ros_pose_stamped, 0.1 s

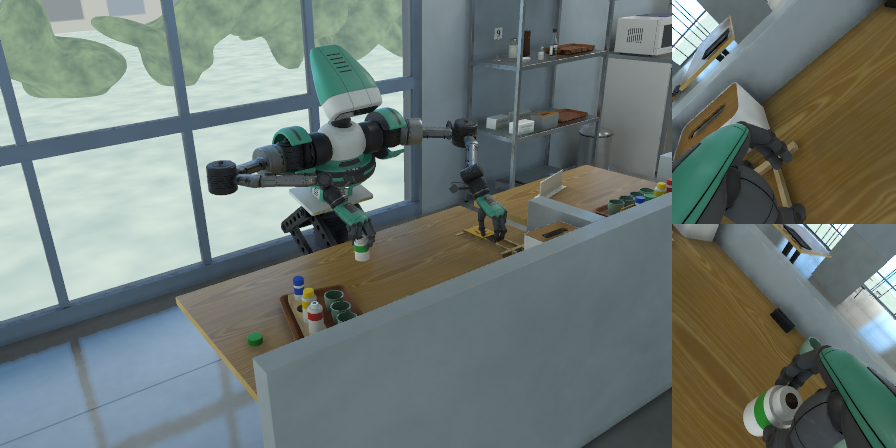R 480 -205 123, 8 3 -100, 95 29 9, 40, tips 15 19 124, 24 74 125, 6 73 125, -10 43 56, -22 42 51. L 584 253 50, 3 1 -100, -100 1 -3, 46, tips 15 -16 124, 24 -77 125, 7 -77 125, -10 -40 66, -22 -39 60. Base. Camera 1890 -1164 913, -78 48 -39, 54 84 -6
right_pose: {position: {x: 0.4804, y: -0.2047, z: 0.1228}, orientation: {x: 0.596, y: 0.802, z: 0.038, w: 0.021}}
right_gripper: {position: 0.0400}
right_thumb: {thumb_x: 0.0149, thumb_y: 0.0185, thumb_z: 0.1243}
right_index: {index_x: 0.0237, index_y: 0.0736, index_z: 0.1250}
right_middle: {middle_x: 0.0063, middle_y: 0.0735, middle_z: 0.1250}
right_ring: {ring_x: -0.0100, ring_y: 0.0432, ring_z: 0.0557}
right_little: {little_x: -0.0218, little_y: 0.0416, little_z: 0.0512}
left_pose: {position: {x: 0.5841, y: 0.2527, z: 0.0497}, orientation: {x: -0.703, y: 0.712, z: -0.007, w: 0.012}}
left_gripper: {position: 0.0463}
left_thumb: {thumb_x: 0.0148, thumb_y: -0.0161, thumb_z: 0.1242}
left_index: {index_x: 0.0241, index_y: -0.0774, index_z: 0.1253}
left_middle: {middle_x: 0.0068, middle_y: -0.0773, middle_z: 0.1252}
left_ring: {ring_x: -0.0099, ring_y: -0.0403, ring_z: 0.0657}
left_little: {little_x: -0.0215, little_y: -0.0389, little_z: 0.0598}
base: {forward: 0.0000, left: 0.0000, turn_left: 0.000}

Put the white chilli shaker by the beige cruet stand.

right_pose: {position: {x: 0.4959, y: -0.2367, z: 0.1254}, orientation: {x: 0.657, y: 0.752, z: 0.036, w: 0.024}}
right_gripper: {position: 0.0256}
right_thumb: {thumb_x: 0.0154, thumb_y: 0.0324, thumb_z: 0.1220}
right_index: {index_x: 0.0228, index_y: 0.0670, index_z: 0.1239}
right_middle: {middle_x: 0.0062, middle_y: 0.0659, middle_z: 0.1229}
right_ring: {ring_x: -0.0102, ring_y: 0.0435, ring_z: 0.0555}
right_little: {little_x: -0.0212, little_y: 0.0408, little_z: 0.0520}
left_pose: {position: {x: 0.5844, y: 0.2526, z: 0.0497}, orientation: {x: -0.703, y: 0.712, z: -0.007, w: 0.012}}
left_gripper: {position: 0.0464}
left_thumb: {thumb_x: 0.0150, thumb_y: -0.0167, thumb_z: 0.1242}
left_index: {index_x: 0.0241, index_y: -0.0772, index_z: 0.1253}
left_middle: {middle_x: 0.0067, middle_y: -0.0773, middle_z: 0.1252}
left_little: {little_x: -0.0217, little_y: -0.0388, little_z: 0.0595}
base: {forward: 0.0001, left: 0.0000, turn_left: 0.001}
